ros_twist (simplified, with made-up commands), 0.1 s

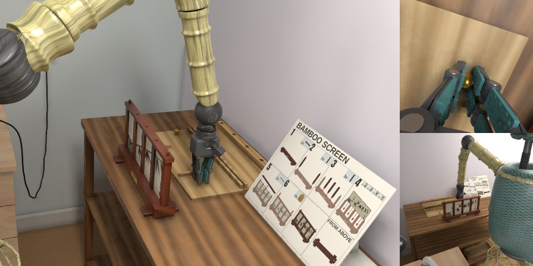R 602 -517 33, 0 0 -100, -72 70 0, 13. Base. Camera -718 -955 849, 85 30 -43, 37 -92 10

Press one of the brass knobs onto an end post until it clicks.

twist: {linear: {x: -0.003, y: 0.002, z: 0.071}, angular: {x: 0.00, y: 0.00, z: 0.00}}
gripper: {position: 0.000}
cmd_vel: {linear: {x: 0.000, y: 0.000}, angular: {z: 0.00}}
